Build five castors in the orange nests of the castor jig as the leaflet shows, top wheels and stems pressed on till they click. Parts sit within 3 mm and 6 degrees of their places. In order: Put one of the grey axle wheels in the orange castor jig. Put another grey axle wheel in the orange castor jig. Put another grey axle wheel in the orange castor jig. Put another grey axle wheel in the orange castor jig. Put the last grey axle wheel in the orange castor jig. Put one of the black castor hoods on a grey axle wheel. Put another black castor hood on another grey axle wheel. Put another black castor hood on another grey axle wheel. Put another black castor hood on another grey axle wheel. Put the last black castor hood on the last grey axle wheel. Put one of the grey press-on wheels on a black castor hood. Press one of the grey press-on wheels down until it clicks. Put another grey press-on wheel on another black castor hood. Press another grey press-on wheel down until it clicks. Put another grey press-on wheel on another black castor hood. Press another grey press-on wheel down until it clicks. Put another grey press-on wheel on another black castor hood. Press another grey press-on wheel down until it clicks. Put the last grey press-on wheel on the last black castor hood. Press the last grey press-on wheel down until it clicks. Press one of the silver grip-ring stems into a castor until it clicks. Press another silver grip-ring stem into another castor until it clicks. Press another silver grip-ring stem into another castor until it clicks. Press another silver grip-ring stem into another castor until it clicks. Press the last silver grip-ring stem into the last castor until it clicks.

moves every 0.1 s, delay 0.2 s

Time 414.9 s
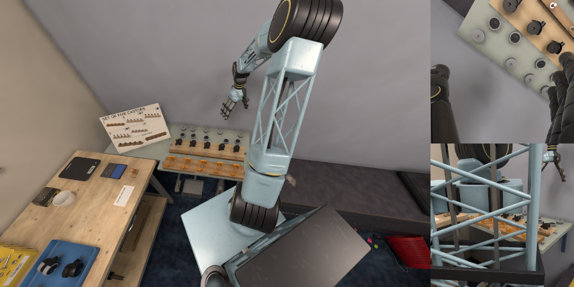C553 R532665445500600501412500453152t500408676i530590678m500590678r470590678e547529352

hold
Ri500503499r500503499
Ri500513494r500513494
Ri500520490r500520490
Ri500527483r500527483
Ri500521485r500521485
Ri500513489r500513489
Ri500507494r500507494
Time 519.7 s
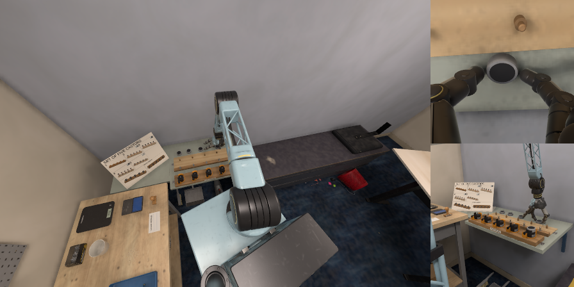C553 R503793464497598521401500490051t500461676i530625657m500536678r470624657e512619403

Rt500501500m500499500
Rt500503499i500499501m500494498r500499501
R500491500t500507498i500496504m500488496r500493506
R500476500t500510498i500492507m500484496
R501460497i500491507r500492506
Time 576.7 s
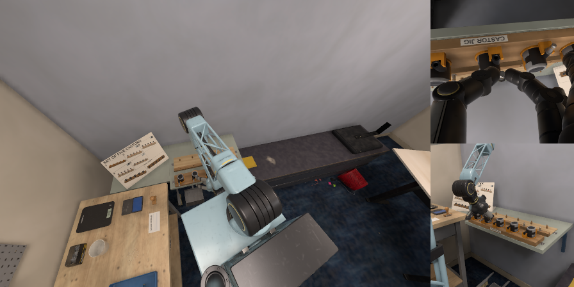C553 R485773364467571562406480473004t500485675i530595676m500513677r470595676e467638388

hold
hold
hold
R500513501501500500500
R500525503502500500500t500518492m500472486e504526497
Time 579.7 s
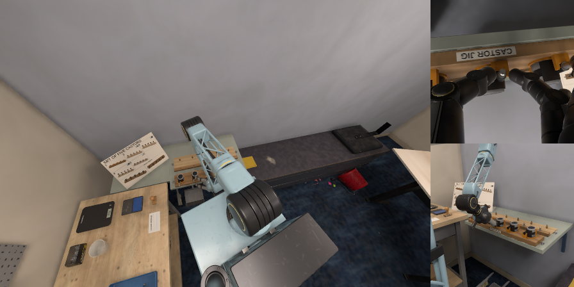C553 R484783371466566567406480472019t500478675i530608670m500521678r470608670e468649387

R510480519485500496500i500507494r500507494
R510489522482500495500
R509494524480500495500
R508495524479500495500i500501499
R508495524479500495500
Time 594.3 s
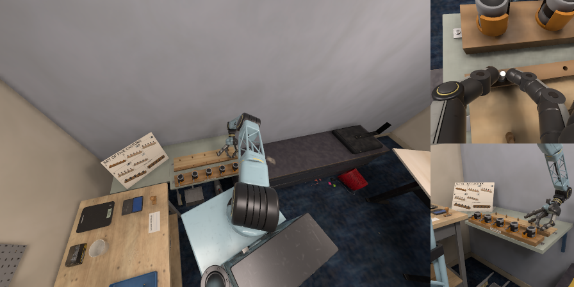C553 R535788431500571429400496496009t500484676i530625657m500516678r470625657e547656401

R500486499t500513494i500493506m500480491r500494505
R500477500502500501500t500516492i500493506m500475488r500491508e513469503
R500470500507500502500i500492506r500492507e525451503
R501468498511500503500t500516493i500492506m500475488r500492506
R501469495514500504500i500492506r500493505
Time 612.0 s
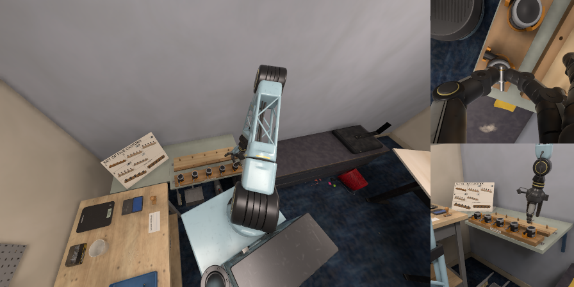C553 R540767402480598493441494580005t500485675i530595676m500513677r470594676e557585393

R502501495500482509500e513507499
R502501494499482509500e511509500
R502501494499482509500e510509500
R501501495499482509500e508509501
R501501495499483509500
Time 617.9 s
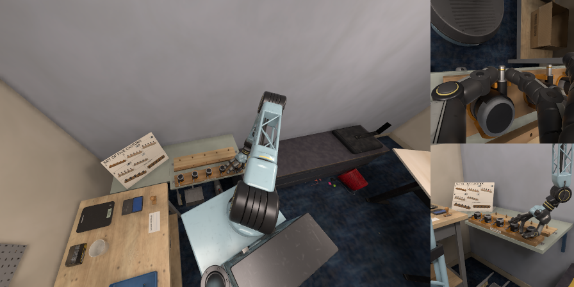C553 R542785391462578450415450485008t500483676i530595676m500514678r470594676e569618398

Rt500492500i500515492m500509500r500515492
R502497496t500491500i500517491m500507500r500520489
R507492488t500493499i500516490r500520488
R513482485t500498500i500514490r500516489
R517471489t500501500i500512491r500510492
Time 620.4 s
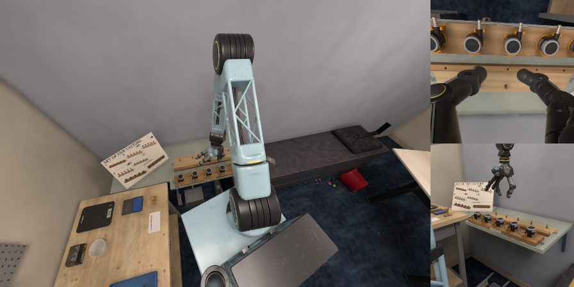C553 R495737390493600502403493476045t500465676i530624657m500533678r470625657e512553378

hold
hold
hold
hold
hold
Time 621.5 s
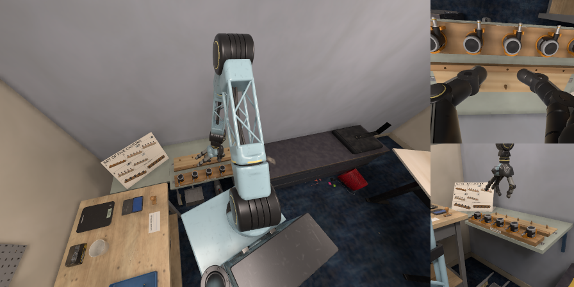C553 R495737389493600502403493476045t500465676i530624657m500533678r470625657e512553377

done
